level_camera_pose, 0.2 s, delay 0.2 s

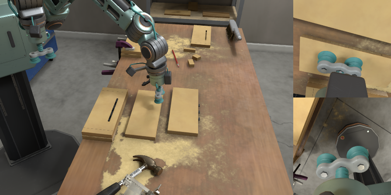R -314 407 734, 0 100 0, -80 0 -59, 40. L 46 584 777, 12 99 -1, -15 0 -99, 40. Camera 642, 0 60 80, 100 0 0
R422602433500600500420500441040 L511646444512599499485500401040

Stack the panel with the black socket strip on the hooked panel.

L487646440506600500485501401040
